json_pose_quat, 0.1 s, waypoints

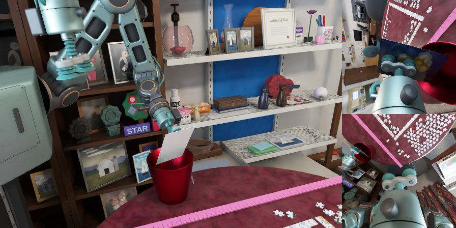R 455 6 445, 3 5 -100, 29 -96 -4, 40. L 485 268 212, 72 -46 -52, -44 28 -85, 0. Camera 761 -249 504, -46 82 -34, 88 47 -6
{"right": {"position": [0.455, 0.006, 0.445], "rotation": [0.023, -0.989, -0.146, -0.017], "gripper": 0.040}, "left": {"position": [0.485, 0.268, 0.212], "rotation": [0.236, -0.420, 0.765, -0.427], "gripper": 0.000}}

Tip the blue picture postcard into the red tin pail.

{"right": {"position": [0.455, 0.007, 0.445]}, "left": {"position": [0.475, 0.273, 0.145], "rotation": [0.260, -0.402, 0.738, -0.475]}}
